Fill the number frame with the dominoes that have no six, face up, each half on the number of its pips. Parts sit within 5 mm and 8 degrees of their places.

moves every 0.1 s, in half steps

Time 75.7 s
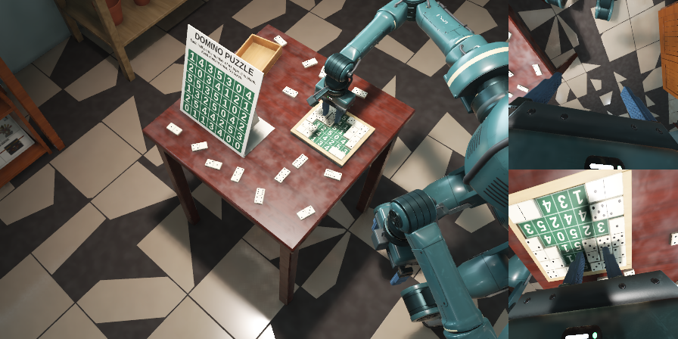C560 R553780462501600501424500565034e608715511 L566731333499600500520500402110e599707273

R504480546502494502500
R505490571500490500500
R507500586500488500500
R507508594500488500500
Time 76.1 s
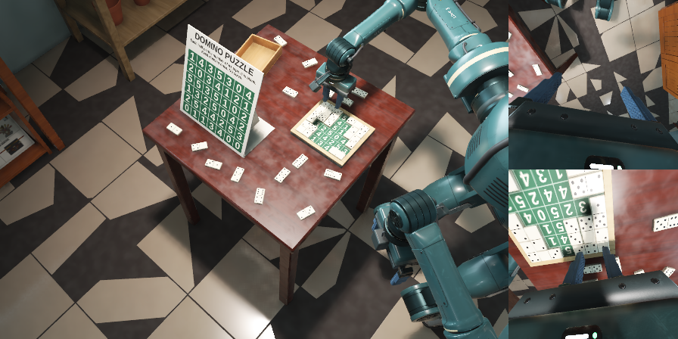C560 R554777475500600501420500560034e616708514 L566731333499600500520500402110e599707273

R508514592500488500500e545470510
R508516576500492500500
R504514554500494502500
R504508528500496500500
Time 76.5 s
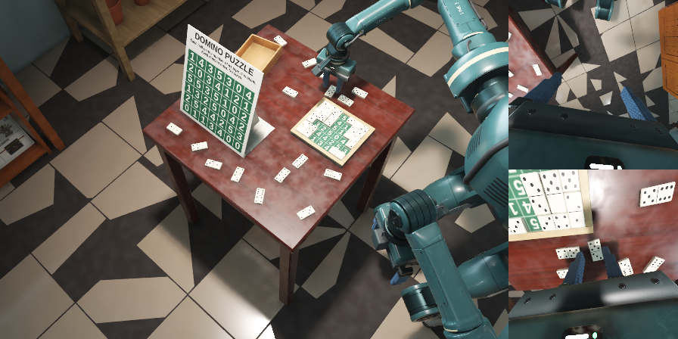C560 R556780491500600500416500555034e623703515 L566731333499600500520500402110e599707273

R502502511
hold
hold
R498518498
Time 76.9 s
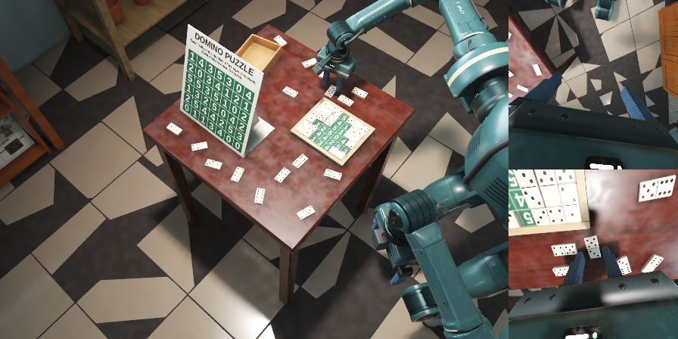C560 R556780492500600501416500554034e623703515 L566731333499600500520500402110e599707273

R498532498
R500532500
R500518500500500500482
R500508500
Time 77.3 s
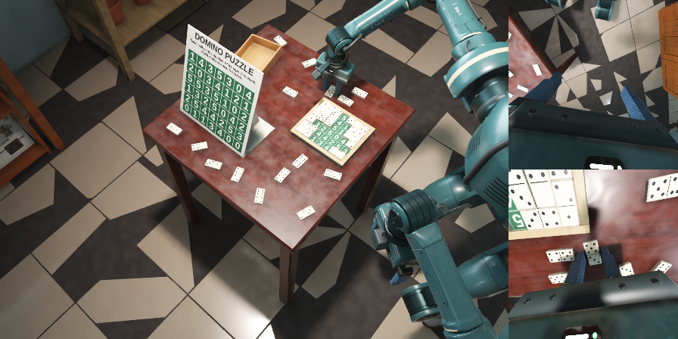C560 R556786492500600501416500554026e622705515 L566731333499600500520500402110e599707273

hold
hold
R500496500
R500474500
R499452494500504500490
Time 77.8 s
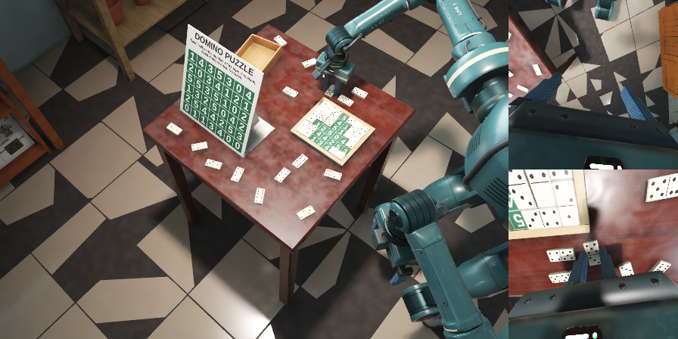C560 R556784492500600501416500554023e622704515 L566731333499600500520500402110e599707273

R501452467500528500500
R504466437500556500500
R506480411500578500500
R507486397500590500500
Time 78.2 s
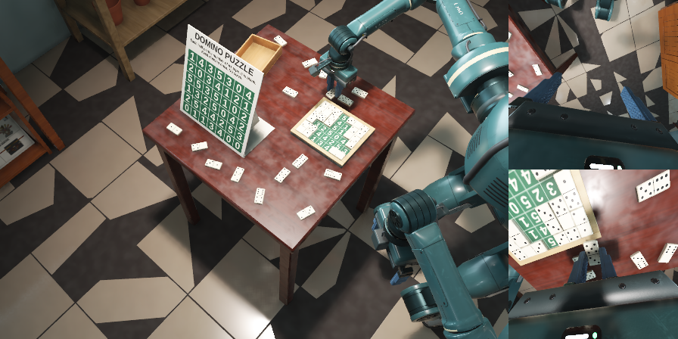C560 R556776480500600501440499580023e620705515 L566731333499600500520500402110e599707273

R506492391498594500500
R506496391498596500500
R506498393500596500500
R506504391500598500500e429550472
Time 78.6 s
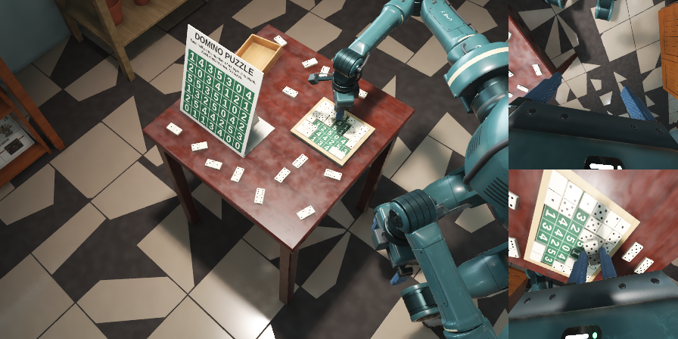C560 R558775458500600500503500600023e609714512 L566731333499600500520500402110e599707273

R506508391500596500500e421550460
R505514405500584500500
R507518424500568500500
R504514454498542500500
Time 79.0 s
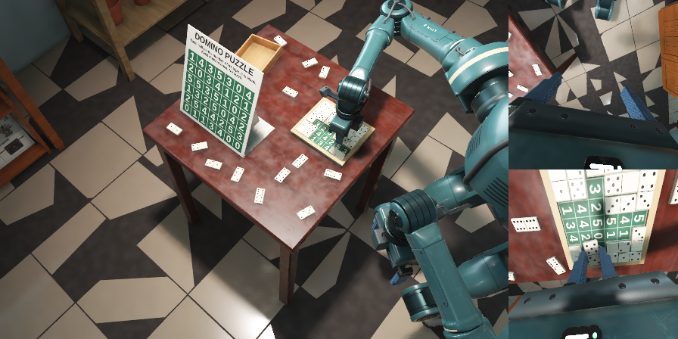C560 R559778438500600501560500580023e594724503 L566731333499600500520500402110e599706273

hold
R500502500
R500502502500502500500
hold
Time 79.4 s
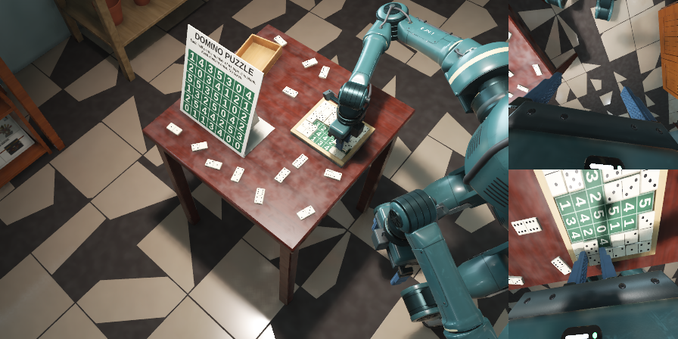C560 R559779436500600500566500576023e593725502 L566731333499600500520500402110e599707273

R500500500
hold
R500502500
R500508500
R500514500
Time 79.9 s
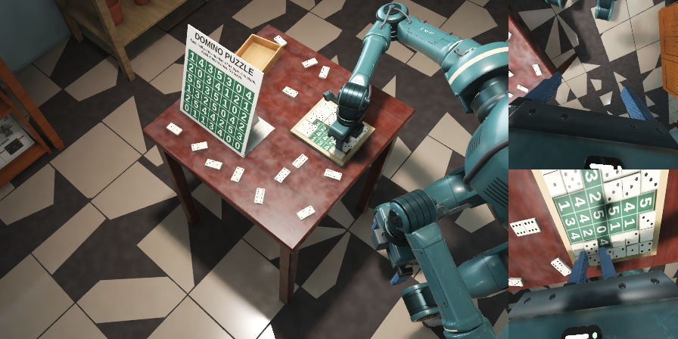C560 R559780436500600500566500575023e593726502 L566731333499600500520500402110e599707273

R500516498
R501512496
R501506494
R501502494
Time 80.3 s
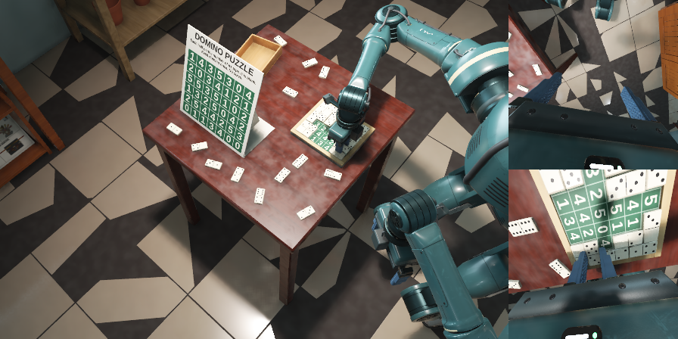C560 R559782435500600500566500575023e593727502 L566731333499600500520500402110e599707273

R501500496498498500514
R500500498498498500511
hold
hold
R500500500
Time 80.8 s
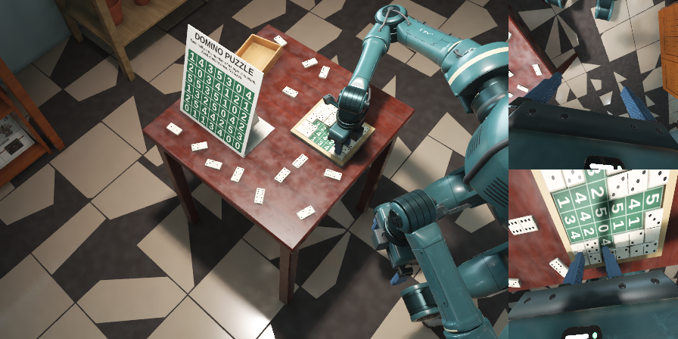C560 R559782435500600499565500576034e593727502 L566731333499600500520500402110e599707273

R500492500
R498480498500502500524
R487474477500504500500
R471474448500508500500
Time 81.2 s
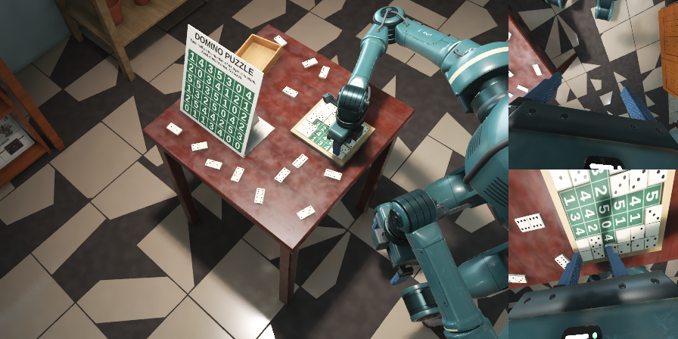C560 R557778431500600499567500574050e591727500 L566731333499600500520500402110e599707273

R453482418502516500500
R439490396502520500500
R434498383500520500500
R434504383500520500500
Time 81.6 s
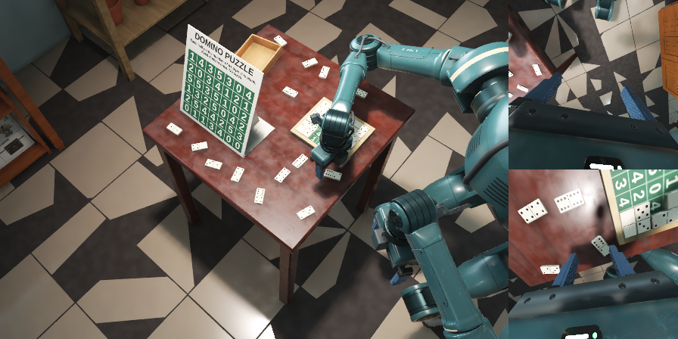C560 R544776410501600500576500565058e574734481 L566731333499600500520500402110e599706273

R434512383500522502500
R434518385500522502500
R444524403500518502500
R459526427500514502500
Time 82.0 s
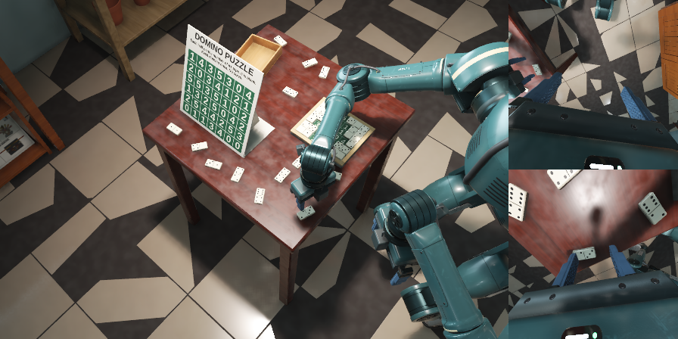C560 R532780388501600500585499553058e563736457 L566731333499600500520500402110e599706273

R476520460
hold
R496502499
hold
hold
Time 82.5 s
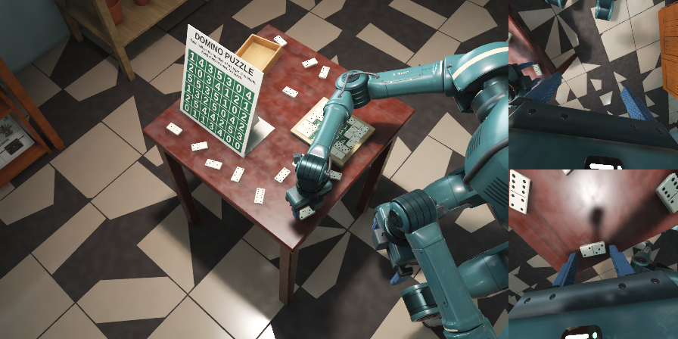C560 R530782384500600500586500551058e562737451 L566731333499600500520500402110e599707273

R500510500
R500522500
R500526500
R500518500500500500482
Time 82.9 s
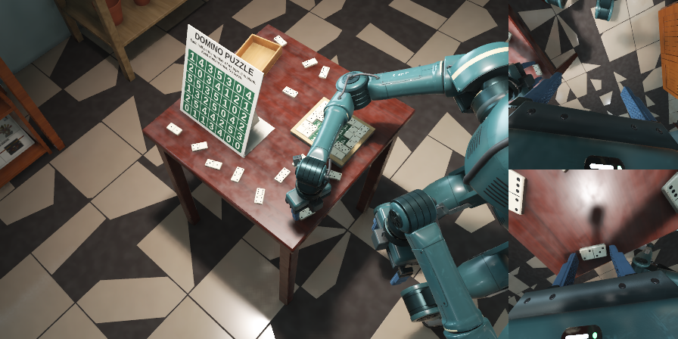C560 R529785384500600500586500551058e563738451 L566731333499600500520500402110e599707273

R502510500
hold
R500502500
hold
R500492500
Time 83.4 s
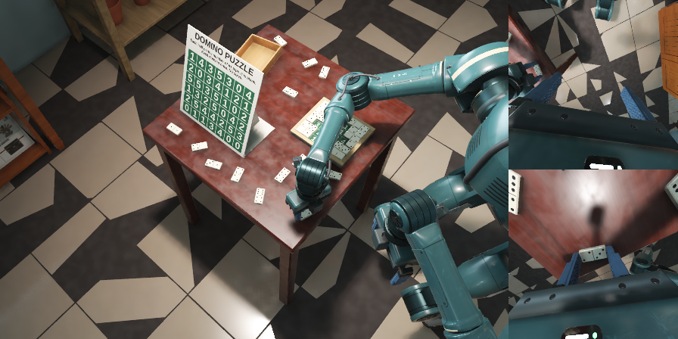C560 R530786384500600500586500551047e563739451 L566731333499600500520500402110e599707273

R500480502500498500490
R504472526500480500500
R512472558500456500500
R517474596500430500500
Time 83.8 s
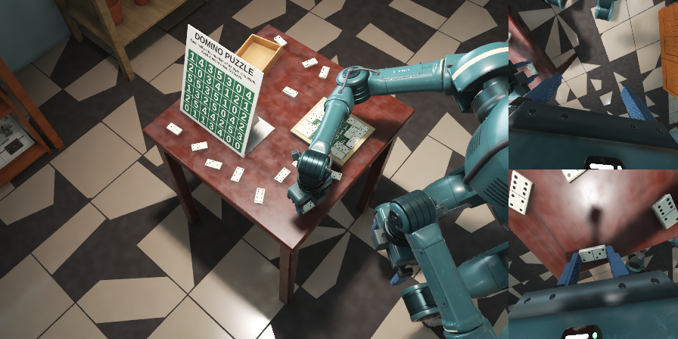C560 R531781390500600500577500564047e564736457 L566731333499600500520500402110e599707273

R522476620500412500500
R526482631500402498500
R527486633500398498500
R527490635500398498500
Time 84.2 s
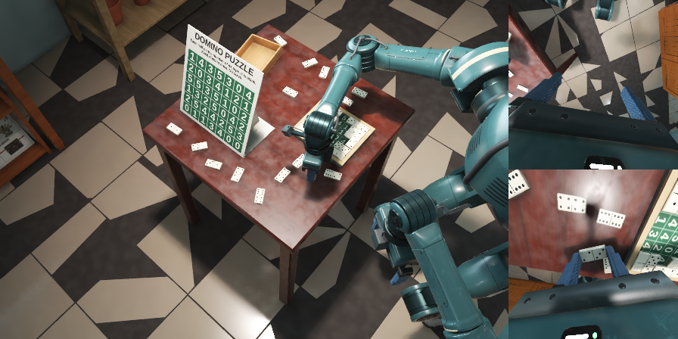C560 R536777416500600500519500598047e573730481 L566731333499600500520500402110e599707273

R527494635500398500500
R527500633502398500500
R528502631502400500500
R522508612500414498500
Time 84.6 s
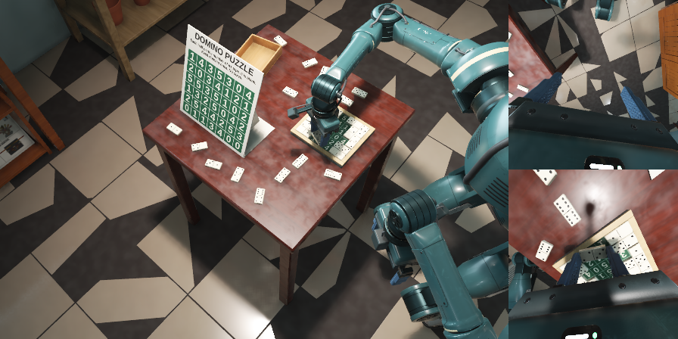C560 R542777444499600500449500586047e591722501 L566731333499600500520500402110e599707273

R518512584500436498500
R510510547502462500500
R504504517
hold
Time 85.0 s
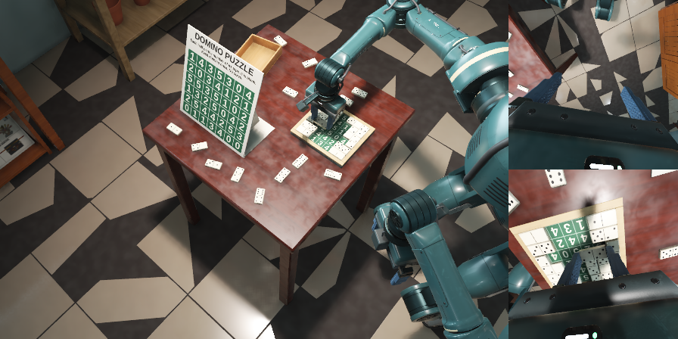C560 R545779456500600501425499566047e599719507 L566731333499600500520500402110e599707273

hold
R498504500
R498510498
R500516498498498500500
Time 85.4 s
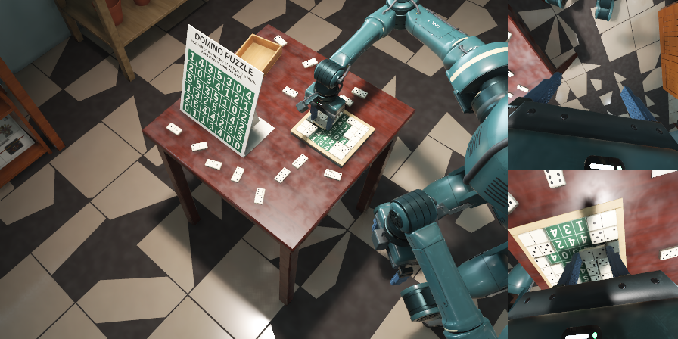C560 R545779456500600501425499566047e599719507 L566731333499600500520500402110e599707273

R500516500
R499510504500500500500
R499504506
hold
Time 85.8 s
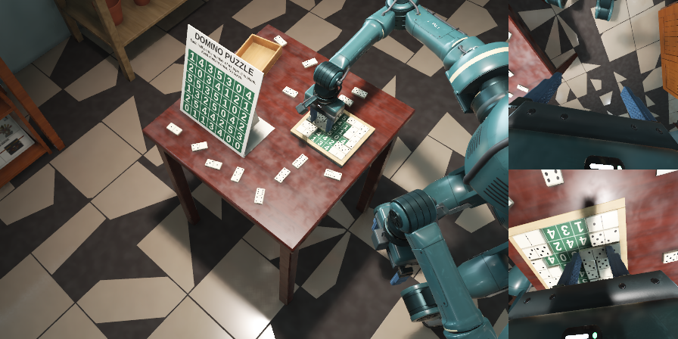C560 R545782456500600500424500566047e599720507 L566731333499600500520500402110e599707273

R499502504500500500514
R500502502500500500511
hold
hold
R500498500
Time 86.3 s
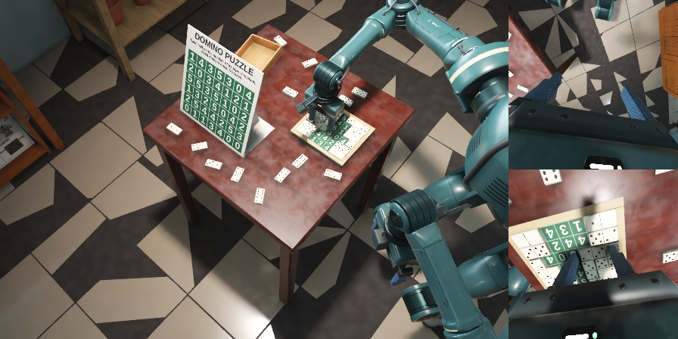C560 R545782456500600500424500566058e599719507 L566731333499600500520500402110e599707273

R500488500
R503478503
R516476520
R532480540
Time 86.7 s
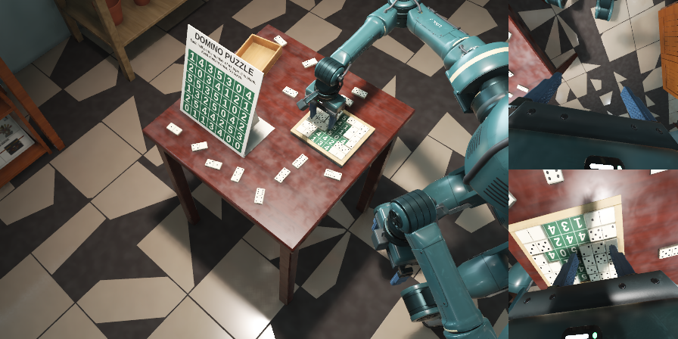C560 R546778458500600500424500566058e601718508 L566731333499600500520500402110e599707273

R550488559
R561498573500498500500
R566508581
R564514578
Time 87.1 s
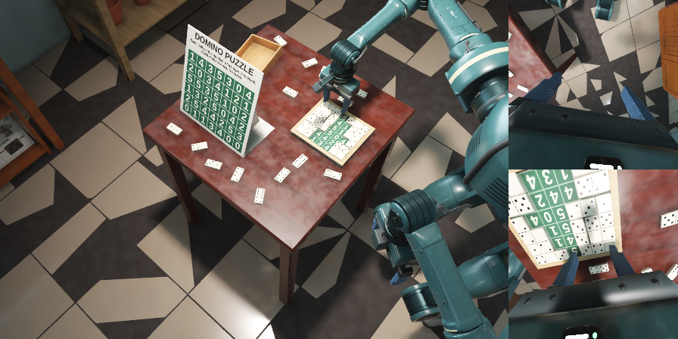C560 R558778472499600500424499565058e618707514 L566731333499600500520500402110e599707273

R553516563500500498500e568462509
R539514546
R519508523
hold
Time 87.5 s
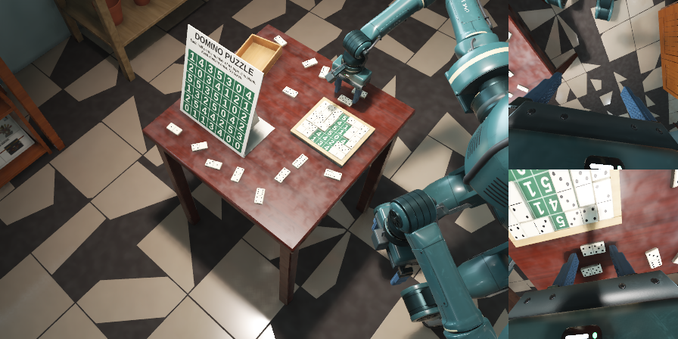C560 R567780482500600500424500565058e629701515 L566731333499600500520500402110e599707273

hold
R500500500
R500504500
R500518500
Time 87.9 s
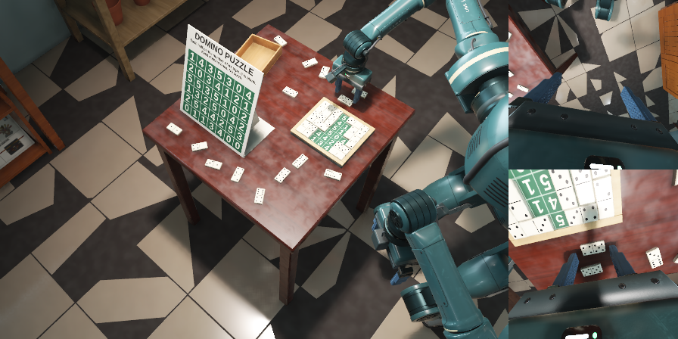C560 R567781482500600500424500565058e629701515 L566731333499600500520500402110e599707273

R500534500
R500532500
R500520500500500500482
hold
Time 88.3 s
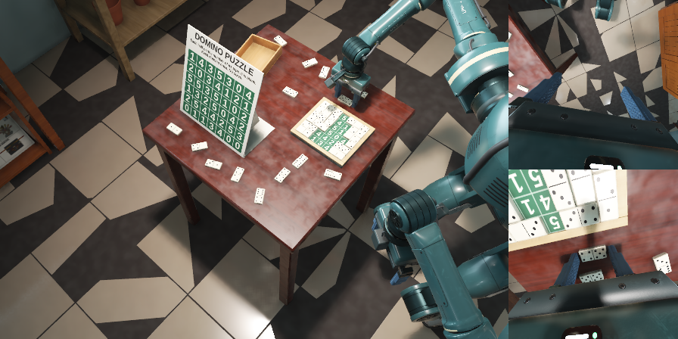C560 R567787482500600500424500565050e627702515 L566731333499600500520500402110e599707273

hold
hold
R500496500
R500474500
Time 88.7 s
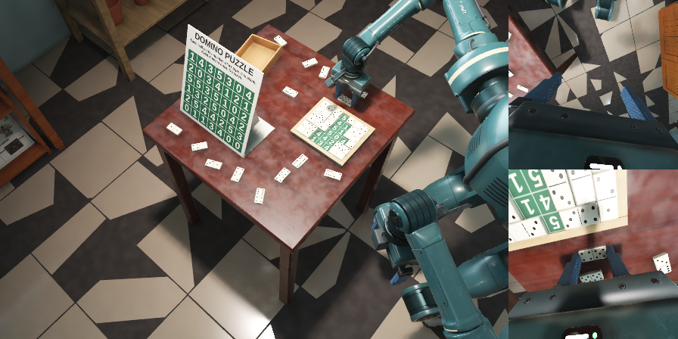C560 R567786482500600500424500565047e627702515 L566731333499600500520500402110e599707273

R498450498500504500490
R497454487500526500500
R496472474500552500500
R492486463500578500500
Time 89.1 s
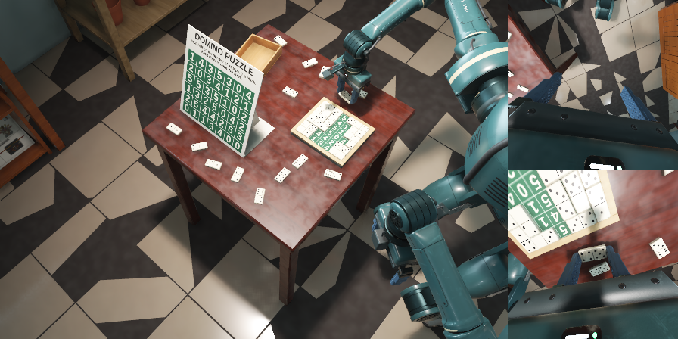C560 R566778479500600500443500582047e628701515 L566731333499600500520500402110e599707273

R488492454500596500500
R487496450500604500500
R489498450500606500500
R489502450500606500500
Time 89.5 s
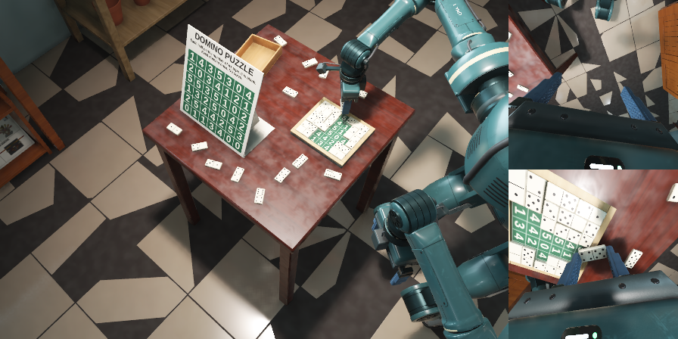C560 R563777469500600500514500599047e621706515 L566731333499600500520500402110e599707273

R488506452500602500500
R491508459500586500500
R494510472500562500500
R497508485500534502500
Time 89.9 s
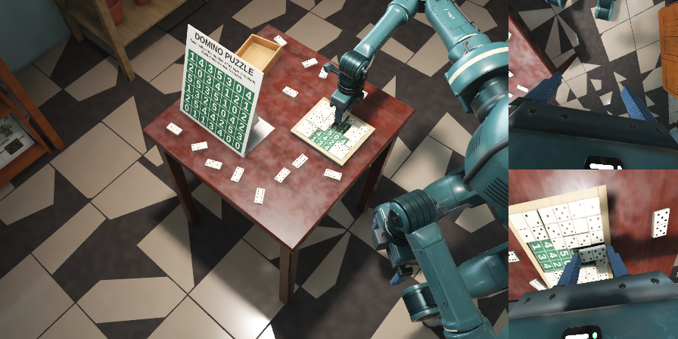C560 R562779461500600500564500577047e614711513 L566731333499600500520500402110e599707273

hold
R500500500500502500500
hold
hold
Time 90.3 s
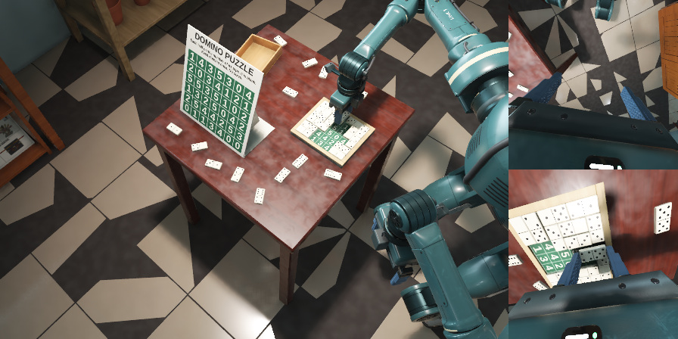C560 R562779461500600500566500576047e613711513 L566731333499600500520500402110e599707273

R498504498498500500500
R498510498
R500518498
R502520500
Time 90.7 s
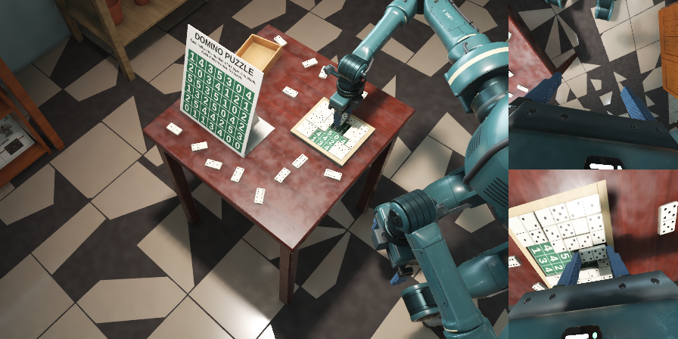C560 R561781460500600499566500575047e613711513 L566731333499600500520500402110e599707273

R501514504
R500514508
hold
R502514509501502496514
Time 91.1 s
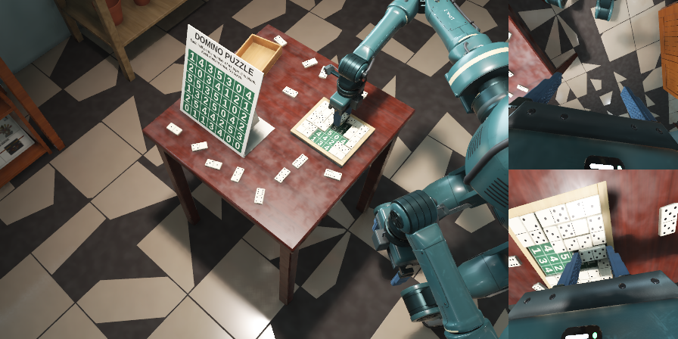C560 R561781461499600499565501576047e613711513 L566731333499600500520500402110e599707273

R503514507501502496511
hold
hold
R500498500
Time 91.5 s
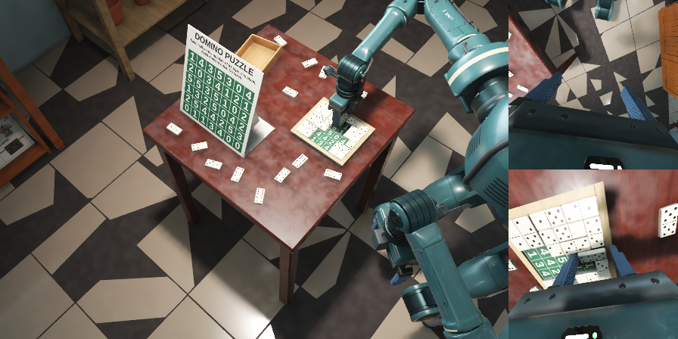C560 R561783462501600499566500575058e613711513 L566731333499600500520500402110e599707273

R500488500
R501476504500500500476
R512474521500498500500
R525480545502496500500
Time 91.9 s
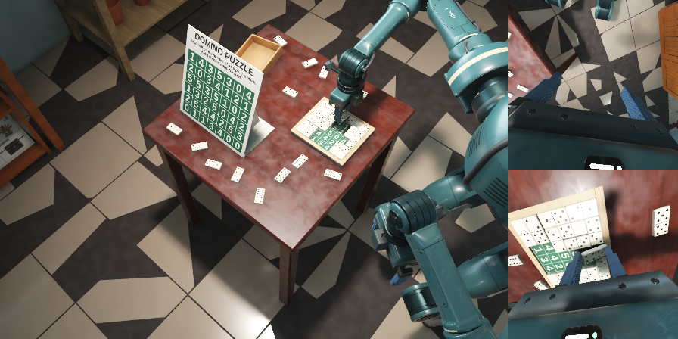C560 R562778463499600498565502576037e615710514 L566731333499600500520500402110e599706273

R547492574504494499500e575454513
R559504593503492497500e594448511
R565516603505492495500
R563524602505492495500
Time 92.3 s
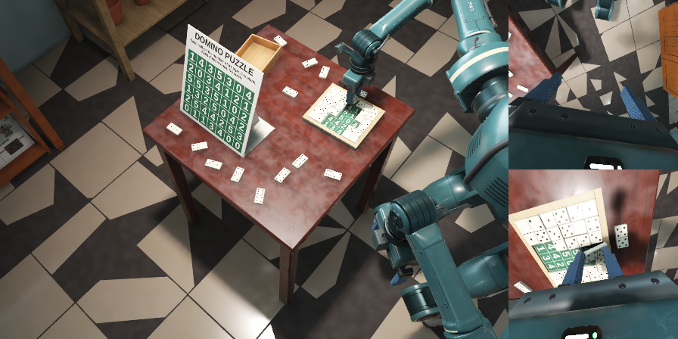C560 R572777479498600498561503579035e632699515 L566731333499600500520500402110e599706273

R551530583505492495500
R539530562505494497500
R525524536
hold
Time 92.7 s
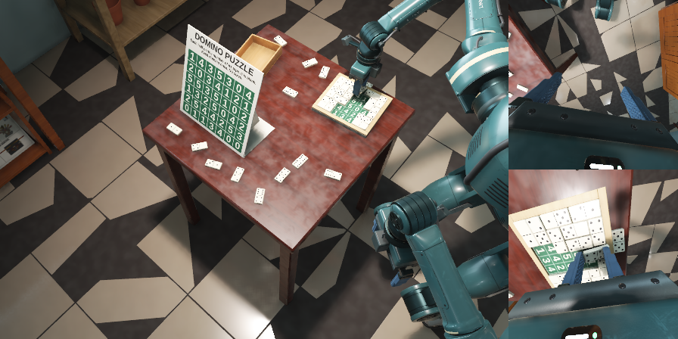C560 R577779488497600498558503582036e641693514 L566731333499600500520500402110e600706273

R514522518
hold
hold
R510512510
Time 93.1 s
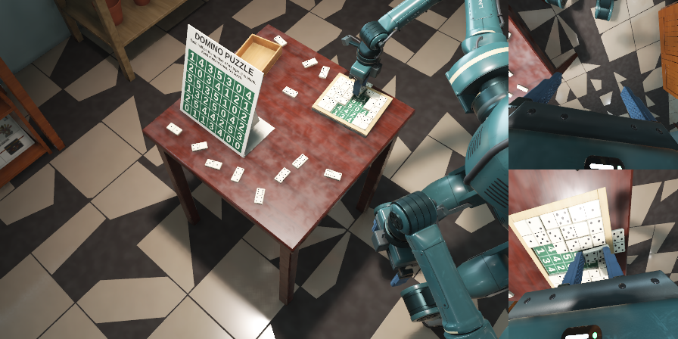C560 R577779488497600498558503581036e641693514 L566731333499600500520500402110e600706273

R505502503
R506500499
R506500499
hold
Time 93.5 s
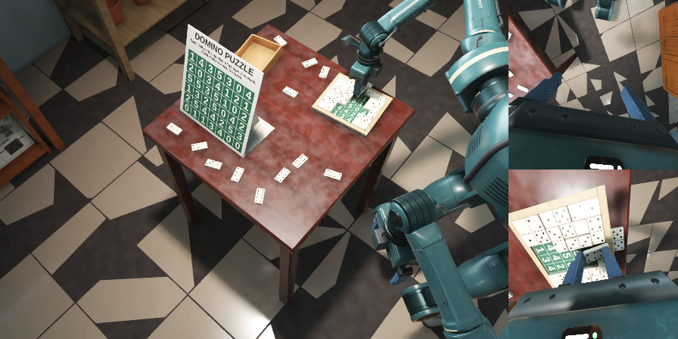C560 R577779487499600499558501581034e641694514 L566731333499600500520500402110e599706273

R504504501502500498524
hold
hold
R500500500
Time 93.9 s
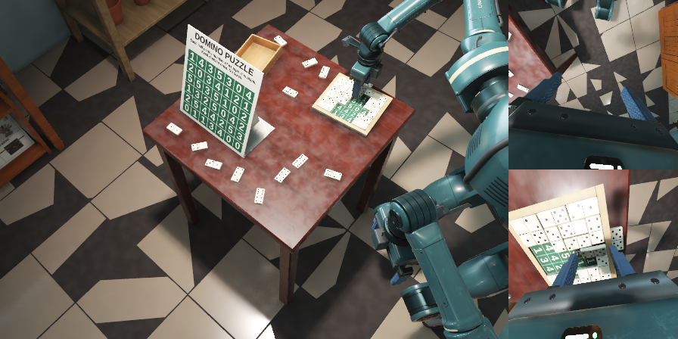C560 R578779487500600500558500581058e641694514 L566731333499600500520500402110e599706273

R500498500
R500492500
R500484498
R502480498
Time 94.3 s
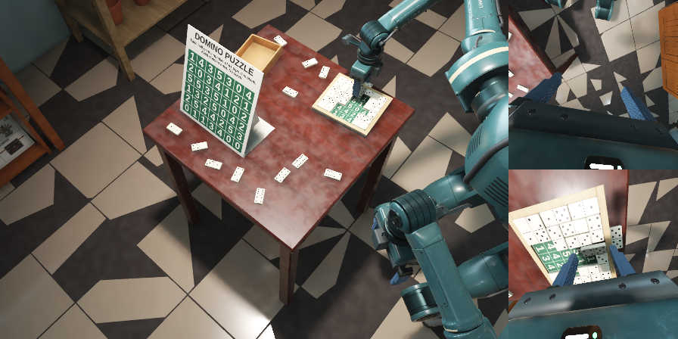C560 R578777487500600500558500581058e641693514 L566731333499600500520500402110e599706273

R502480498
R500488500
hold
hold
hold
